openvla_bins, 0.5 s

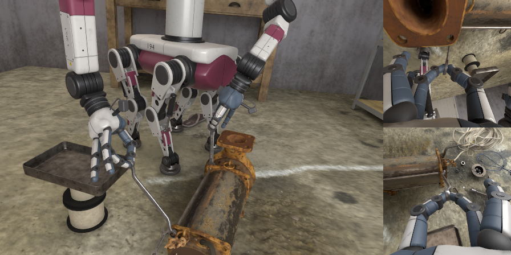R -159 86 612, 51 86 -10, -47 18 -86, 0, tips 0 -6 143, 23 78 145, 0 5 146, -23 89 140. L 79 -9 868, -48 81 33, -33 18 -93, 0, tips 0 6 144, 23 -78 145, 0 -7 147, -23 -78 145. Camera 660, 7 -91 -41

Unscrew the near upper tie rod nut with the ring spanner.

125 131 130 126 128 123 0 128 128 128 128 128 128 128 128 128 128 128 128 128 128 128 128 128 128 0 128 128 128 128 128 128 128 128 128 128 128 128
